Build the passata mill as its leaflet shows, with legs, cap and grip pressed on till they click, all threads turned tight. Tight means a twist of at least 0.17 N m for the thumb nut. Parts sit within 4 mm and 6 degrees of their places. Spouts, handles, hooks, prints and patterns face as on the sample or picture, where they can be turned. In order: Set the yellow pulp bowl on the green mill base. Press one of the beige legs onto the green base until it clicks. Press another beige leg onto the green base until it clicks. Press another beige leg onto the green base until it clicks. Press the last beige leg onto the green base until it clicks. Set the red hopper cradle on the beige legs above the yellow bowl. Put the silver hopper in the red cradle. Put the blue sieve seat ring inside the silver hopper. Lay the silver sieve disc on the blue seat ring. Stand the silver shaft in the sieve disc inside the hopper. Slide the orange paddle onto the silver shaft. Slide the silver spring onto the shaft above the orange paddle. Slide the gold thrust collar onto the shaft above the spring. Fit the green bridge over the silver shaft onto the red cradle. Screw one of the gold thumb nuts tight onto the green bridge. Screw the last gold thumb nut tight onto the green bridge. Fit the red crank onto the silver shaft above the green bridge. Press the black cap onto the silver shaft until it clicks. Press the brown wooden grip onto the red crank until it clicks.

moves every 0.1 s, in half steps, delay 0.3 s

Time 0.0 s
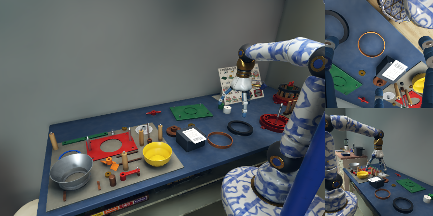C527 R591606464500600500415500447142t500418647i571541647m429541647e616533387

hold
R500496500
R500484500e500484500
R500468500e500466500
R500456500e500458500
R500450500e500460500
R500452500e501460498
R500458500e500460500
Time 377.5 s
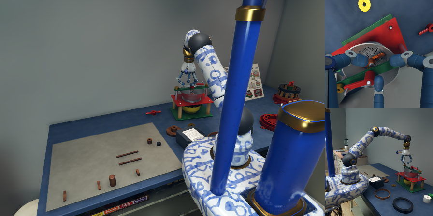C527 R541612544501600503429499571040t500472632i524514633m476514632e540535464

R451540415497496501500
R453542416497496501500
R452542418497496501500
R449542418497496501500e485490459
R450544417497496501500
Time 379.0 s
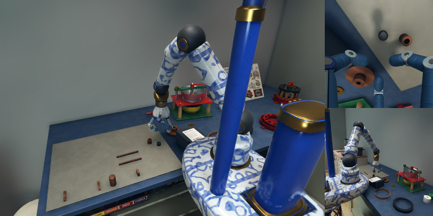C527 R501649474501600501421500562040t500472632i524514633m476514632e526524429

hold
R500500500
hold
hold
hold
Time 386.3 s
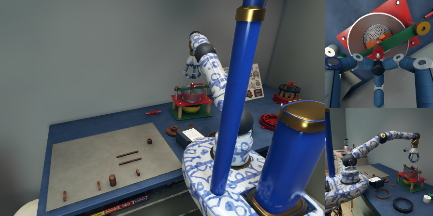C527 R552605560501600500432501573017t500483631i513508632m486508631e550548479

R500520500
R502538501
R502538501
R501530498502500501500
R501524498
R500516500
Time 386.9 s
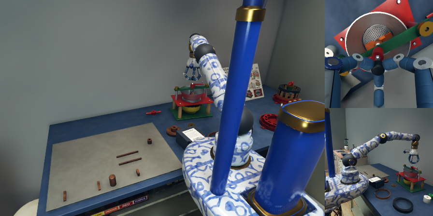C527 R552609561501600500432501573017t500483631i513508632m486508631e550549480

hold
R500502500
hold
hold
R502508501
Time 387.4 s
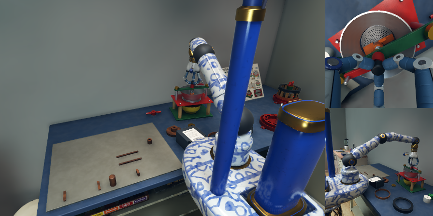C527 R552615561500600500432500573017t500483631i513508632m486508631e548548479

R502512501
R500516500
R500520500
R499524502497500501500
R501526503
R501526503i476486478m524486478
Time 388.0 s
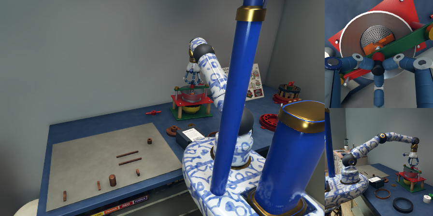C527 R552615560500600501432499573017t500483631i513508631m486508631e548548479

hold
R499526502
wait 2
R499518502
R499512502
R501506503
R501502503
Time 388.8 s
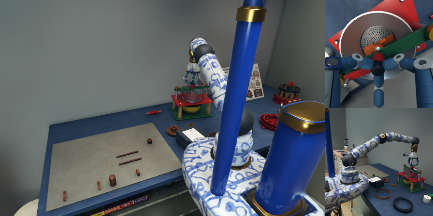C527 R552615560500600501432499573017t500483631i513508631m486508631e549549479

R500500500
hold
hold
hold
hold
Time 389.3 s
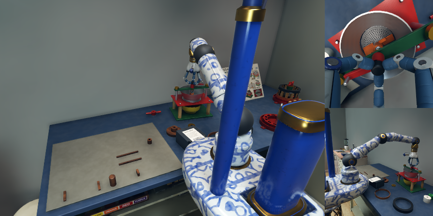C527 R552615561500600500432500573017t500483631i513508631m486508631e549549480

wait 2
Rt500514490i481489483m519489484
Rt500505497i493496495m508496495
Rt500499500i500500501m500500501
Ri501501500m499501500
Rt500498500i502501500m498501500
Rt500498500m498501500
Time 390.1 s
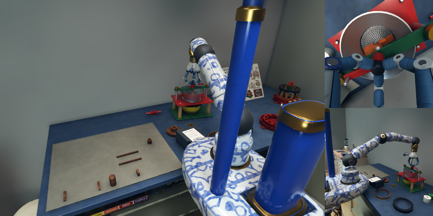C527 R552615561500600500432500573017t500482631i513507631m486508631e549549480

Rt500494500i506504500m495503500
Rt500490501i510506501m491505501
Rt500493501i509505501m493504501
Ri505503501
R500496500
R500480500
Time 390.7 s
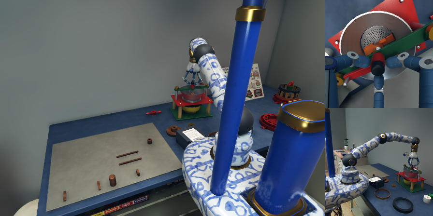C527 R552615561500600500432500573034t500474632i521512632m479512632e549549480

R500462500
R498458495e497494496
R493466487
R476482463
R462498438
